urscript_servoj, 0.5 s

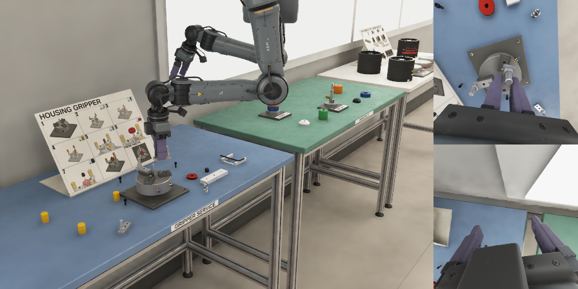R joints -13 -2 10 122 9 -83 -7, 427 -332 263, 43 -9 -90, -21 -98 0, 94. L joints -15 0 5 108 20 -93 8, 336 308 143, 1 0 -100, -54 84 0, 19. Torso joints 707. Base. Camera -79 1684 727, 15 -92 -36, -99 -16 -1
servoj([-0.2206, -0.0381, 0.1711, 2.1290, 0.1611, -1.4531, -0.1233]) # right
rq_move(0) # right
servoj([-0.2656, -0.0069, 0.0957, 1.8878, 0.3440, -1.6168, 0.1341]) # left
rq_move(202) # left
set_torso([0.707])
set_base([0.000, 0.000, 0.0000])

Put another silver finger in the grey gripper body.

servoj([-0.2208, -0.0392, 0.1720, 2.1293, 0.1608, -1.4524, -0.1242]) # right
servoj([-0.2908, -0.0523, 0.0941, 1.8069, 0.3149, -1.5031, 0.0933]) # left
rq_move(254) # left
set_base([0.000, 0.000, 0.0002])
